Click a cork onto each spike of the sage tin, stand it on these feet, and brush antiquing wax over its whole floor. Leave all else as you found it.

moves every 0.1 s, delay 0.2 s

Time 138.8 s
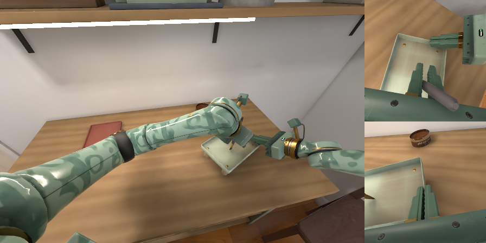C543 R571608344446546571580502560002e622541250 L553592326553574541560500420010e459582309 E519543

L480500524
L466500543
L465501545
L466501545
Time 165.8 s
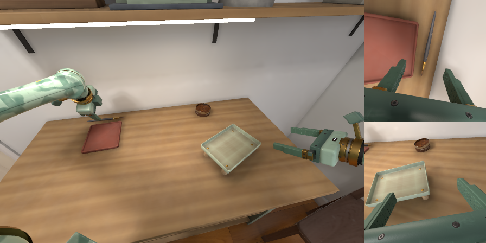C543 R585588326447547570580503559110e630522229 L404597369484584552488446584097e372545281 E519543

L503494493506500501500
hold
hold
L500500499
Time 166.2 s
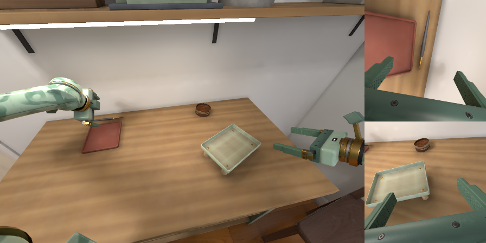C543 R585588326447547570581503559110e630522229 L405594365482577561490437577110e370541276 E519543

hold
hold
hold
hold
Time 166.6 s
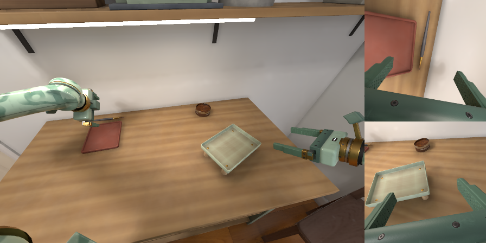C543 R585588326447547570581502559110e630522229 L405594365482578560490437577110e370541276 E519543

hold
hold
hold
hold
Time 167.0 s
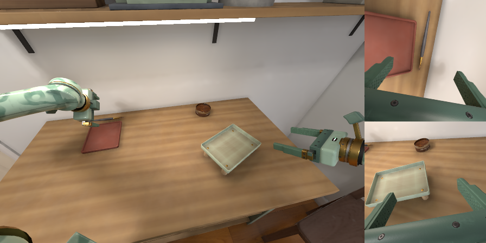C543 R585588326447547570581502559110e630522229 L405594365482578560490438577110e370541276 E519543

done
